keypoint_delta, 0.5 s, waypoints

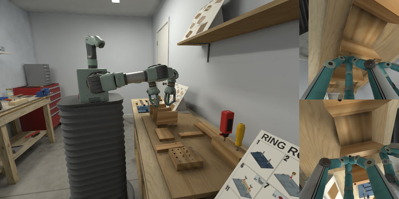R 150 305 1132, -12 99 -3, -88 -9 46, 0, tips 0 -7 141, 5 2 142, -6 1 142. L 52 303 1109, 19 98 -11, 46 2 89, 0, tips 0 8 147, 6 -4 147, -7 -4 147. Base. Camera 462, 0 22 97, 100 1 0

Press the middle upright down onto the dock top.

R499503502506500498496499503t500494502i505501502m497503502 L499503501501500500501500500t500497498i495502497m505502498 B500500500
